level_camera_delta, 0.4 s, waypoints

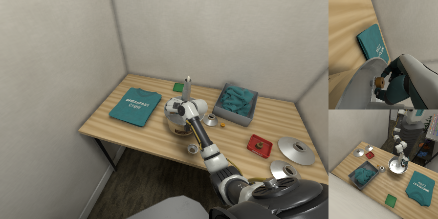R 47 606 577, 2 81 59, -96 -14 23, 14, tips 16 26 124, 15 68 125, 6 43 74, -10 40 66, -22 39 59. Base. Head -23 46. Camera 751, 0 72 70, 100 0 0

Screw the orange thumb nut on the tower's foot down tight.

R498501501492548504486t501513497i502486497m500500498r500500498l501501498 B500500500 E505500
